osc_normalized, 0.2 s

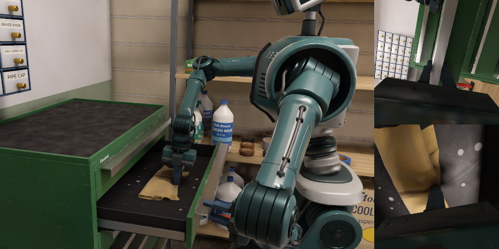R 393 -76 774, 7 0 -100, -100 3 -7, 0. L 253 169 823, 94 -34 0, 0 0 -100, 24. Base. Camera 181 932 1265, 17 -95 -26, -98 -19 3

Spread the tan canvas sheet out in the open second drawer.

[-0.091, -0.002, -0.002, 0.005, 0.094, 0.000, 0.99, 0.000, 0.000, 0.000, 0.000, 0.000, 0.000, 1.00, 0.000, 0.000, 0.000]
